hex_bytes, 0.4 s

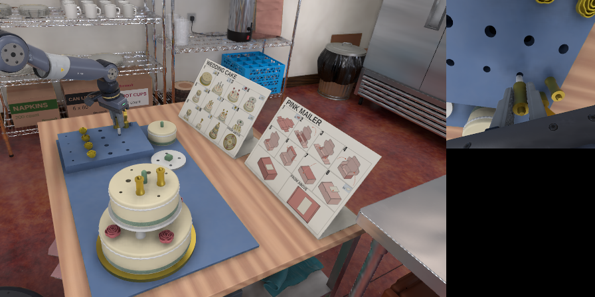R -353 638 1137, 9 98 15, -85 0 52, 20. Base. Camera 1502, 5 53 84, 100 -9 0

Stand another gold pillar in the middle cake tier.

95B55652280F803839FFF800800800
